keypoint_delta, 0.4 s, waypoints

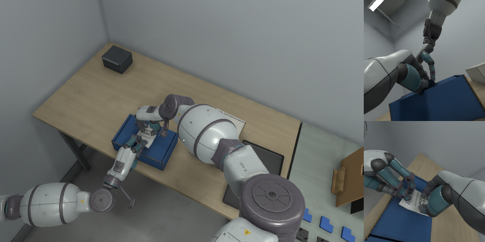R -70 872 515, 0 100 0, -88 0 48, 24, tips 21 36 153, 30 80 155, 6 80 154. L -92 874 447, 39 42 82, -8 90 -42, 0, tips 21 -48 153, 30 -63 155, 6 -66 153. Base. Camera 987, 7 84 54, 100 -8 0

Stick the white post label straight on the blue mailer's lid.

R499525503503499498495499502t500499500i500500500m500500500 L500500500501500500501500500t503492498i500506498m500501500 B500500500
